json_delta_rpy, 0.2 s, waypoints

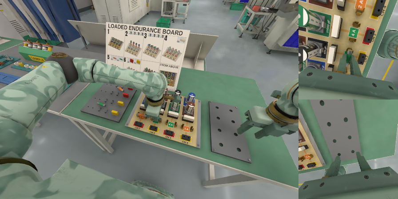R 418 -284 103, 0 0 -100, 0 -100 0, 49. L 419 71 38, 0 -9 -100, -100 0 0, 13. Base. Head 17 50. Camera 146 23 495, 62 19 -76, 29 -96 0

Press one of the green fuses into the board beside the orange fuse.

{"left": {"position": {"x": -0.2, "y": 2.4, "z": -3.0}, "rotation": {"roll": 0.2, "pitch": 0.1, "yaw": 0.0}, "grip": 0.00}, "base": {"forward": 0.0, "left": -0.2, "turn_left": 0.0}}
